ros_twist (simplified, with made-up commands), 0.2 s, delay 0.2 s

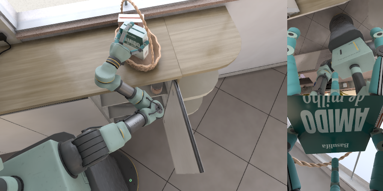R 425 -561 1284, 55 -83 11, 68 52 52, 116, tips 0 -80 146, 63 37 148, -39 22 149. L 314 -21 1572, 0 0 -100, 0 -100 0, 142, tips 0 82 147, 71 -41 147, -71 -41 147. Camera -118 -344 1956, 35 -16 -92, -47 -88 -2

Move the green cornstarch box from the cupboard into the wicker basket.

right_twist: {linear: {x: -0.002, y: -0.001, z: -0.042}, angular: {x: 0.01, y: 0.01, z: -0.01}}
right_gripper: {position: 0.100}
right_thumb: {thumb_x: 0.000, thumb_y: 0.000, thumb_z: 0.000}
right_index: {index_x: 0.000, index_y: 0.000, index_z: 0.000}
right_middle: {middle_x: 0.000, middle_y: 0.000, middle_z: 0.000}
left_twist: {linear: {x: 0.001, y: 0.002, z: 0.000}, angular: {x: 0.00, y: 0.00, z: 0.00}}
left_gripper: {position: 0.142}
left_thumb: {thumb_x: 0.000, thumb_y: 0.000, thumb_z: 0.000}
left_index: {index_x: 0.000, index_y: 0.000, index_z: 0.000}
left_middle: {middle_x: 0.000, middle_y: 0.000, middle_z: 0.000}
